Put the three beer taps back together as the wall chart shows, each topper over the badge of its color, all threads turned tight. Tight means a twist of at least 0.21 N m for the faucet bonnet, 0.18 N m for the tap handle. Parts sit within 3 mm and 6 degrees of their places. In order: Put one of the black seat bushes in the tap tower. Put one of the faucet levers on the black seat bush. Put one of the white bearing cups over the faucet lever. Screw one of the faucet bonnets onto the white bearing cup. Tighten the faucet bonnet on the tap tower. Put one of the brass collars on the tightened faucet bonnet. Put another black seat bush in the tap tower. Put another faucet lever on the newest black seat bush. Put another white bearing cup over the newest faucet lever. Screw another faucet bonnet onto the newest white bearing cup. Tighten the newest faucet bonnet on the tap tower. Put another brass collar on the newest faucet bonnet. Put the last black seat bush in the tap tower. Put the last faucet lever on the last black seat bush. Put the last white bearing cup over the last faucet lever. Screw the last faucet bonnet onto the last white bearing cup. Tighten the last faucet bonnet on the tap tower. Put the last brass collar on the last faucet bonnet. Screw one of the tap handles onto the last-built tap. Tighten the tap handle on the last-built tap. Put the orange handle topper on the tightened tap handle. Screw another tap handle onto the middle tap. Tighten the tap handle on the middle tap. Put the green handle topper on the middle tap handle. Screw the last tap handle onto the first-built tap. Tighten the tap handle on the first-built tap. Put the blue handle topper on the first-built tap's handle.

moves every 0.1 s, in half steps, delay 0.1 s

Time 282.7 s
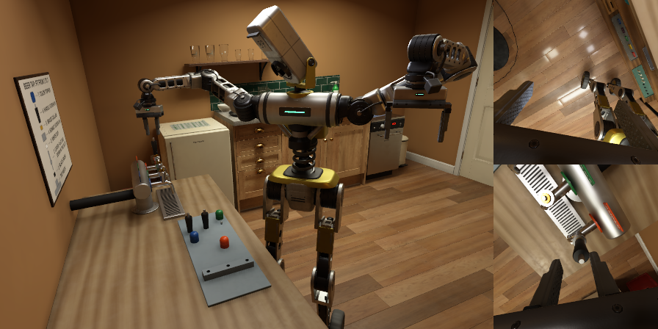C520 R390585593500600500401500484039e454530627 L602560445500600500409500541110e653517494

R570542402500400500500e496518505
R570552404500400500500e484522496
R570552404498400499500e474524488
R570552404499400497500e463524480
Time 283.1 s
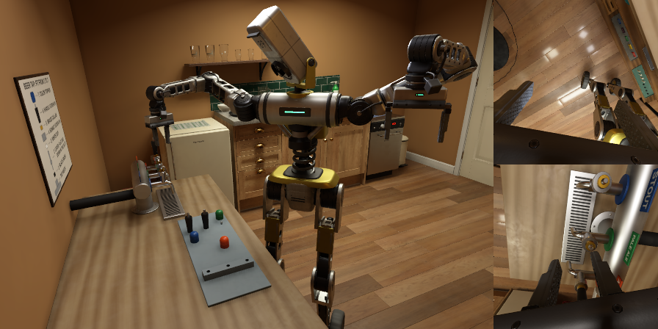C520 R406594572499600501441500419040e451534627 L602560445500600500409500541110e653517494

R570552404501400498500e454522470
R570554404500400500500e446528461
R569554406498400499503e442536451
R567552405498400499500
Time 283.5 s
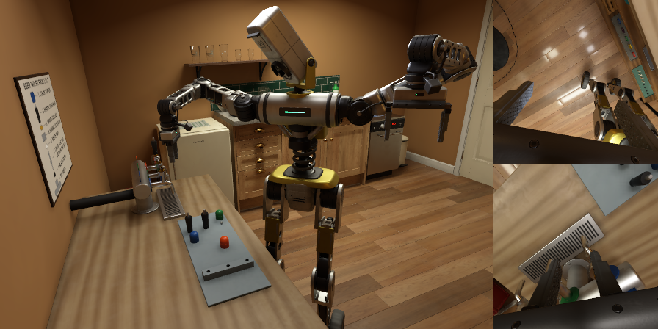C520 R419604553500600501505501400040e442539621 L602560445500600500409500541110e653517494

R569552406500408500500
R570550404500442500500
R569550406
R569550406
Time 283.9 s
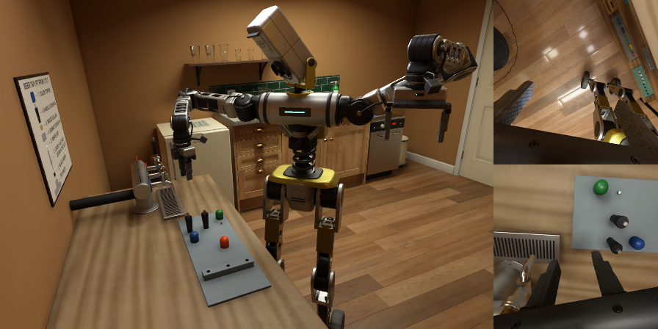C520 R435616533499600501563501423043e428550603 L602560445500600500409500541110e653517494

R570548404
R570548402
R570548404e500568379
R570548404
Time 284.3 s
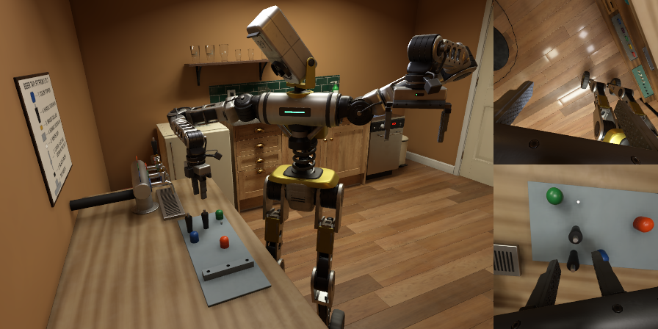C520 R452628509500600501563501423043e422571570 L602560445500600500409500541110e653517494

R570548404498500499500
R566546414
R555542427
R538534450
